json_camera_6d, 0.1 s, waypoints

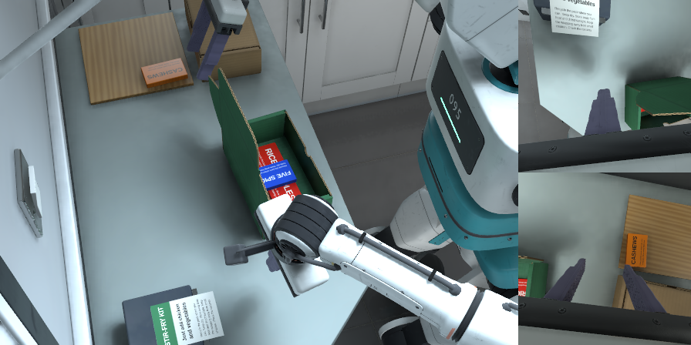R -118 -223 1276, -36 64 68, -29 -77 57, 72. L 26 141 1013, -12 30 95, -43 -88 22, 0. Base. Camera 1931, 0 -59 -81
{"right": {"position": [-0.118, -0.223, 1.276], "rotation": [-0.886, -0.010, -0.463, -0.289, -0.769, 0.570], "gripper": 0.072}, "left": {"position": [0.026, 0.141, 1.013], "rotation": [-0.896, 0.378, -0.232, -0.427, -0.877, 0.222], "gripper": 0.000}, "base": [0.000, 0.000, 0.000]}

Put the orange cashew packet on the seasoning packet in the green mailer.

{"right": {"position": [-0.191, -0.252, 1.328], "rotation": [-0.893, -0.021, -0.449, -0.267, -0.778, 0.569], "gripper": 0.072}, "left": {"position": [0.026, 0.141, 1.013], "rotation": [-0.896, 0.378, -0.231, -0.427, -0.876, 0.222], "gripper": 0.000}, "base": [0.000, 0.000, 0.000]}
